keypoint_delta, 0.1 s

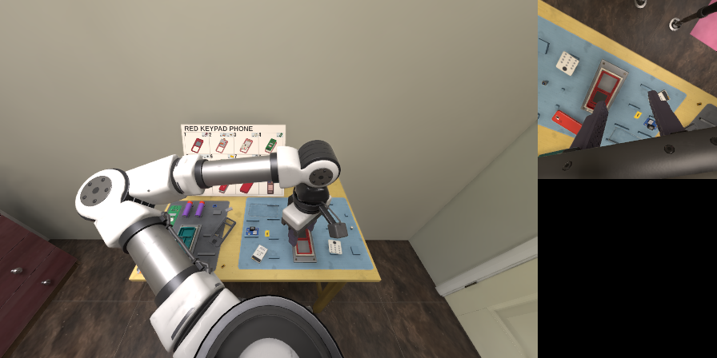R 84 416 241, 0 100 -2, -76 -1 -65, 54. Base. Head 0 43. Camera 595, 0 68 73, 100 0 0

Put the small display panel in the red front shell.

R454515532495500507505500497 B500500500
